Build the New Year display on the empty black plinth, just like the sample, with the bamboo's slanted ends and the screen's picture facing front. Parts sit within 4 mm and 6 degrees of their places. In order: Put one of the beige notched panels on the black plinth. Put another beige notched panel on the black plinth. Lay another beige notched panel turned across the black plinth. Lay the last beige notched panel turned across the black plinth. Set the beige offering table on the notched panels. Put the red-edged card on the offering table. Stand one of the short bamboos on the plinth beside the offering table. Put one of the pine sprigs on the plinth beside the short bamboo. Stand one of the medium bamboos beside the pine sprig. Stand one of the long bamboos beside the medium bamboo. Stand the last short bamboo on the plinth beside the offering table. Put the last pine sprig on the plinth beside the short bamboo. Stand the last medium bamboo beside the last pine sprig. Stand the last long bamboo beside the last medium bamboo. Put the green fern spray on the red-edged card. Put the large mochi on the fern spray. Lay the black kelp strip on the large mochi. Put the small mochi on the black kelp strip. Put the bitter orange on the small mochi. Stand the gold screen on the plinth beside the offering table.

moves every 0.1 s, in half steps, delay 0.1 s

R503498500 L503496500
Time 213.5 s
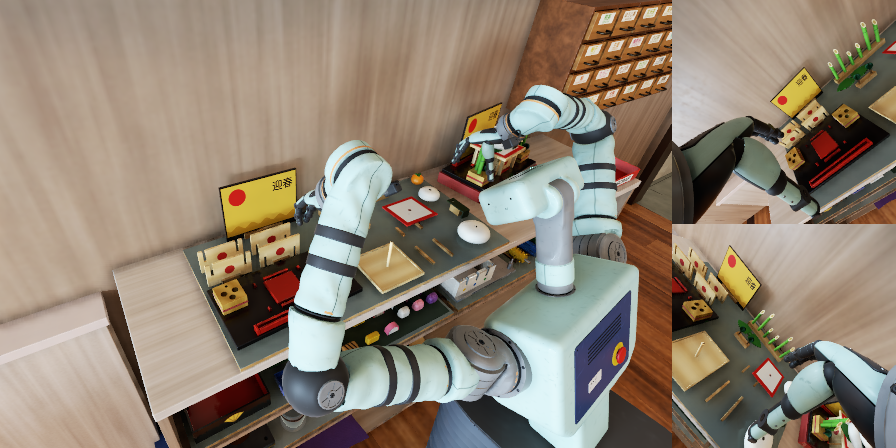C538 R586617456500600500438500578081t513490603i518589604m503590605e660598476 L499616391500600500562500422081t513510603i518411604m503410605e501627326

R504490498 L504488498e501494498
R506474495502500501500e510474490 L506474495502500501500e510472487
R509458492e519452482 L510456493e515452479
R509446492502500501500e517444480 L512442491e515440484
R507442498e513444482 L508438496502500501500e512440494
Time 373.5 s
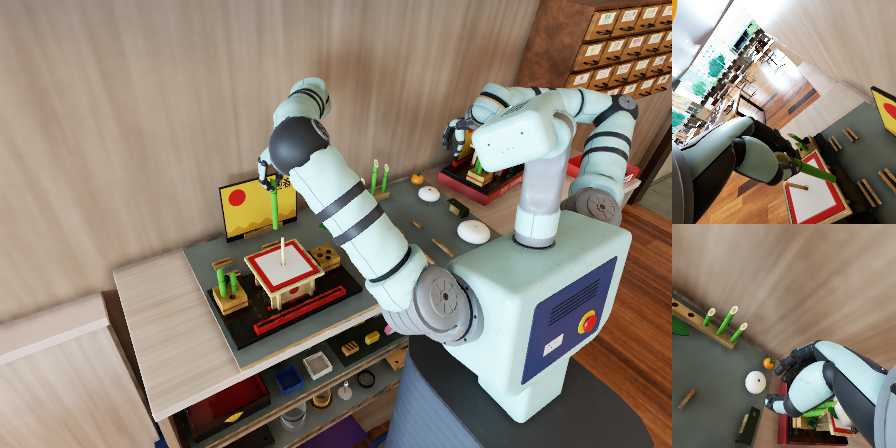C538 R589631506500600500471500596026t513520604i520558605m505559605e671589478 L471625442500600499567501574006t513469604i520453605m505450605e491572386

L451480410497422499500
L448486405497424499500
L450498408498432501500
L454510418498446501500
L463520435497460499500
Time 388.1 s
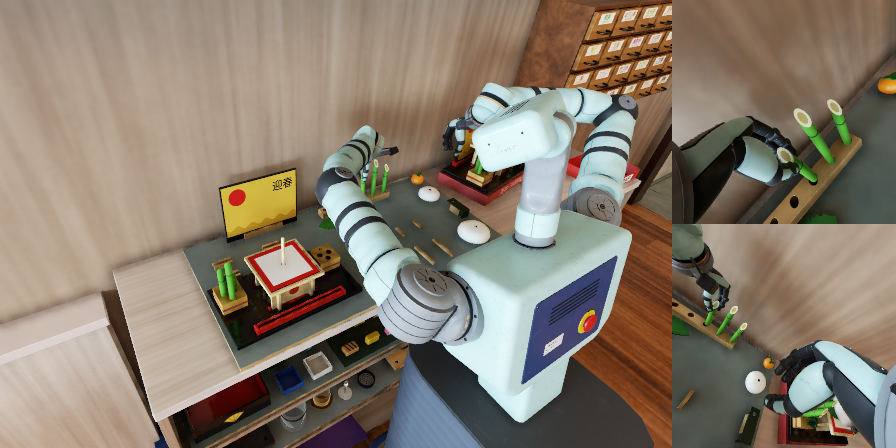C538 R589631506500600500471500596026t513520604i520558605m505559605e671589478 L530666522519598507536500407007t513470604i521450605m505451605e508616426

L494462477502480499500e487480492
L487458456500462500500
L478464435498446501500
L476474425498434501500
L476484425498424501500
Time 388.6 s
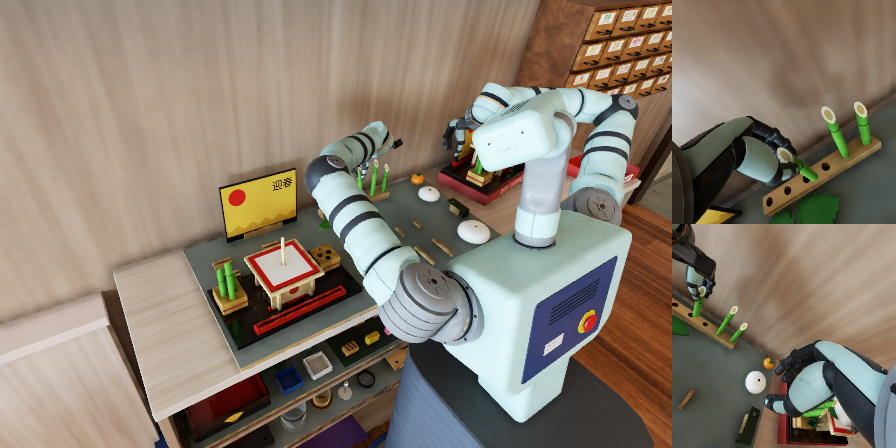C538 R589631506500600500471500596026t513520604i520558605m505559605e671589478 L526658512515598514565501424006t513470604i521450605m505451605e502606421

L476490429497420502500
L478492435497418502500
L480494439497418502500
L481494440495418503500
L482494442494418502500
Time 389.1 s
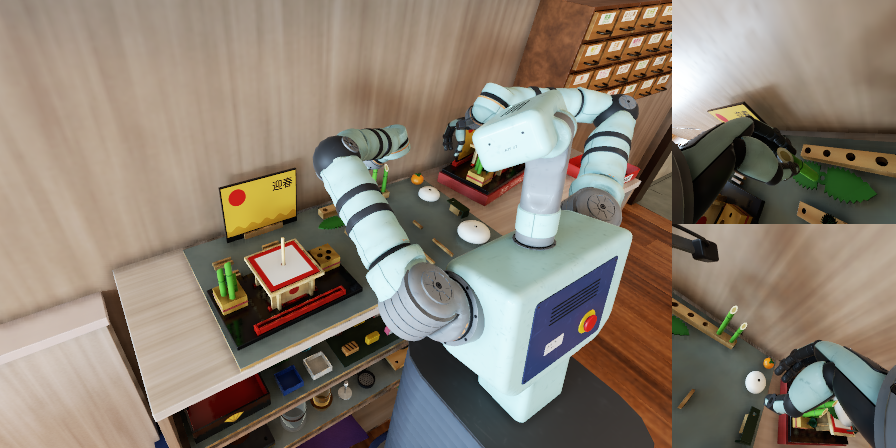C538 R589631506500600500471500596026t513520604i520558605m505559605e671589478 L519657494501598520600501491006t513470604i521450605m505452605e506595420

L482494445496420501500
L482494445496420501500
L482494445496418501500
L482494445497418499500
L482494445497418499500e496514505
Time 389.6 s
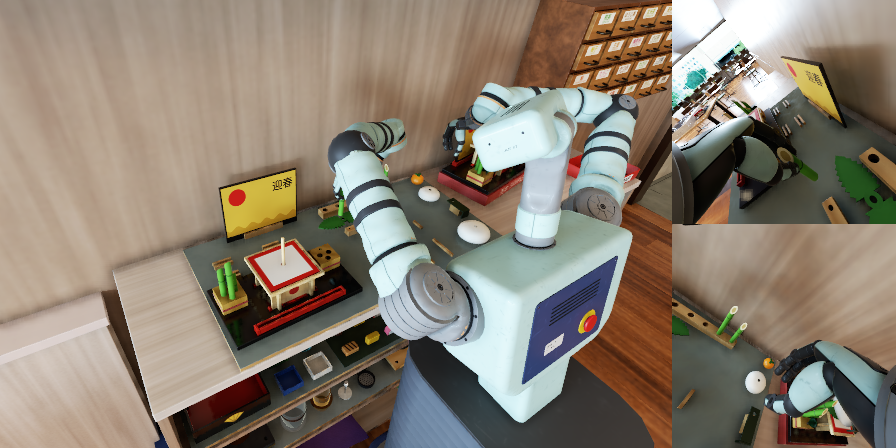C538 R589631506500600500471500596026t513520604i520558605m505559605e671589478 L513656480487598512578502563006t513470604i521450605m505452605e513593422

L481494443497420499500e484520501
L480494441496420498500e476512492
L476492436496418498500e467506486
L474496433496418498500t503489496m499506497e454504475
L473496429498422497500e437502460
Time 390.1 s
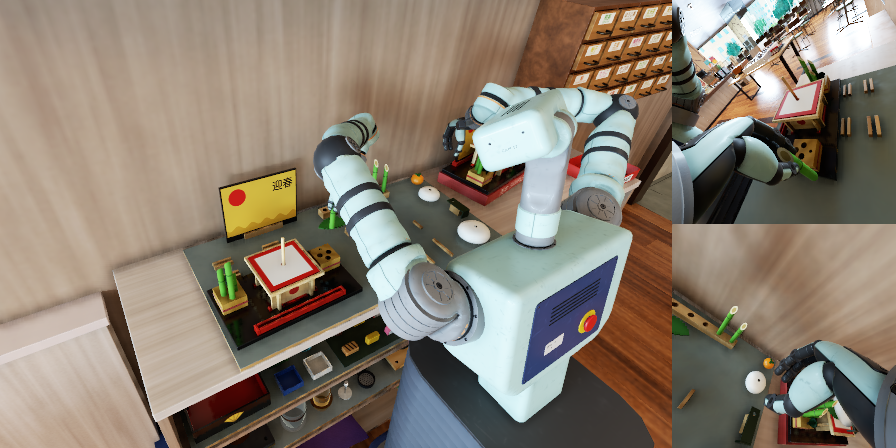C538 R589631506500600500471500596026t513520604i520558605m505559605e671589478 L507654464483599499512503599006t513470604i521450605m505452605e506595419

L473496424498428497500e423510446
L475508430498440497500e421526440
L477520441499454498500e434534448
L487528463499472498500t500490497i498508498m501503499e458536470
L496530483499488498500e483528492
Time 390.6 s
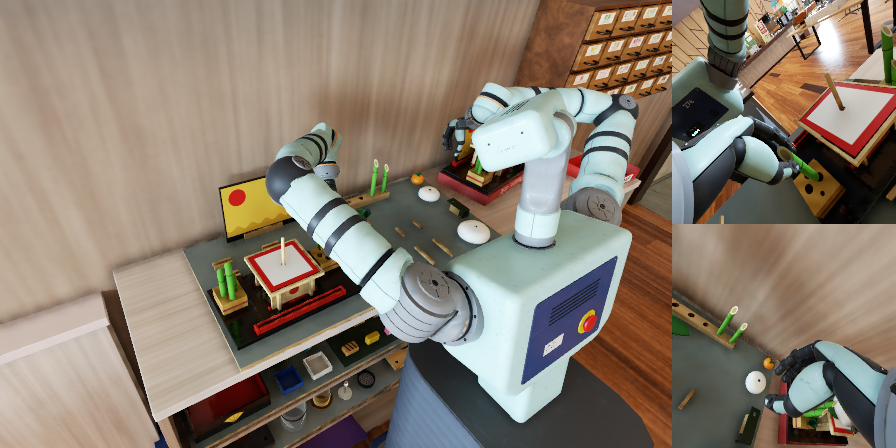C538 R588631505500600500471500596026t513520604i520558605m505559605e671589478 L500657447488599490458504590005t514469604i521449605m504454604e486599405

L501520494499496498500
L501506497
hold
L502498496
hold
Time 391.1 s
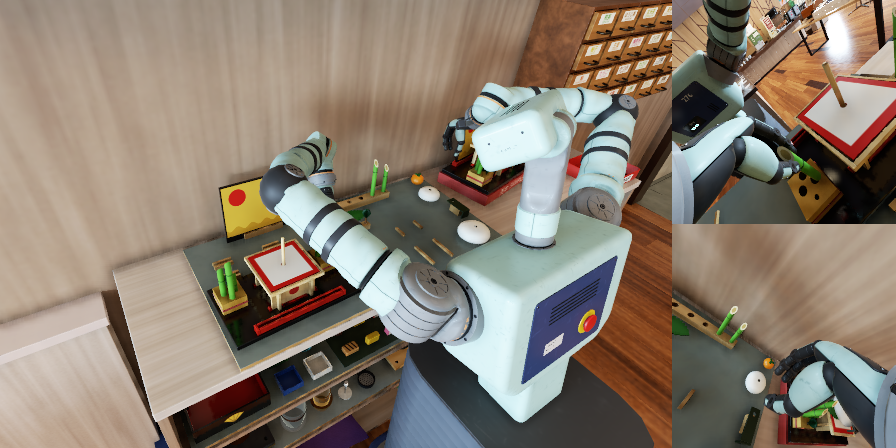C538 R589631506500600500471500596026t513520604i520558605m505559605e671589478 L500661446489599489455504589005t514469604i521449606m505454604e483603404

hold
hold
hold
hold
L501498497
L502498499
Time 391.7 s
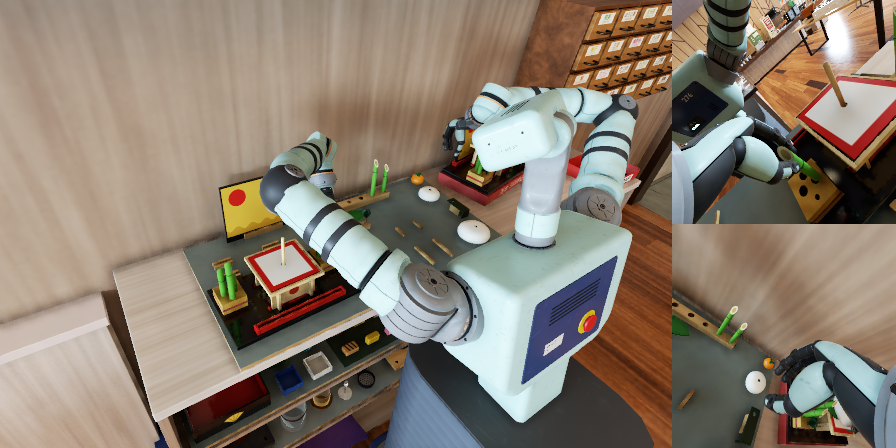C538 R589631506500600500471500596026t513520604i520558605m505559605e671589478 L500661446489599489455504589005t514469604i521449606m505454604e483603404

hold
Lt499490497i498509497m500502499
hold
hold
L501498497501502497500
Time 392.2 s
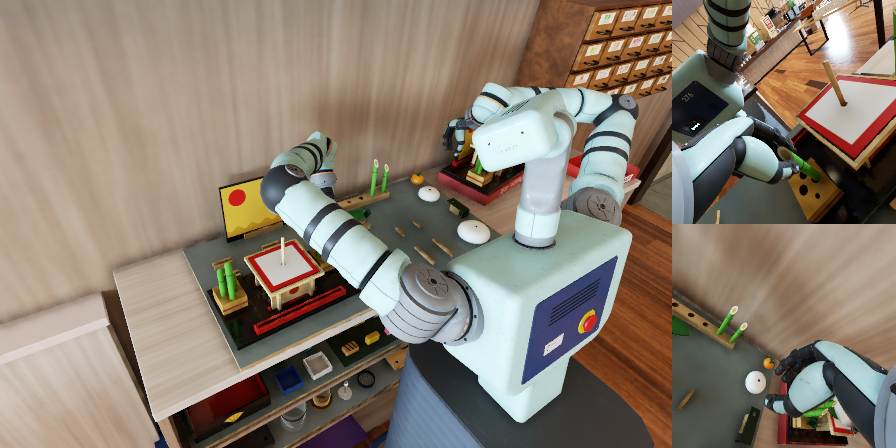C538 R589631506500600500471500596026t513520604i520558605m505559605e671589478 L500661446489599489455504589005t514469604i521449606m505454604e483603404

L499496498498506494500
L500496500498506494500
L502496499499506496500
hold
L501498497499502498500
